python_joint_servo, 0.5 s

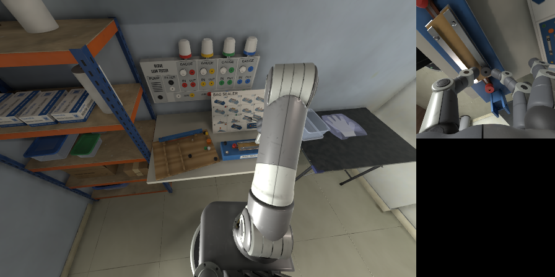R joints 4 38 -17 101 3 50 -15, 590 -164 950, 0 0 -100, 89 -46 0, 25, tips 0 -26 175, 30 98 175, 0 23 177, -30 101 174. Torso joints 821. Base. Camera 15 158 1683, 61 1 -79, 2 -100 0
arm.servo_j([0.066, 0.662, -0.302, 1.772, 0.045, 0.870, -0.255])
arm.gripper.move(0.025)
arm.move_thumb(0.000, -0.026, 0.175)
arm.move_index(0.030, 0.098, 0.175)
arm.move_middle(0.000, 0.023, 0.177)
arm.move_ring(-0.030, 0.101, 0.174)
torso.move(0.821)
base.move(0.000, 0.000, 0.000)

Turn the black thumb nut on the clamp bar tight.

arm.servo_j([0.286, 0.640, -0.018, 1.770, -0.204, 0.850, -1.150])
arm.gripper.move(0.029)
arm.move_thumb(0.000, -0.027, 0.175)
arm.move_index(0.030, 0.116, 0.164)
arm.move_middle(0.000, 0.025, 0.178)
arm.move_ring(-0.030, 0.115, 0.164)
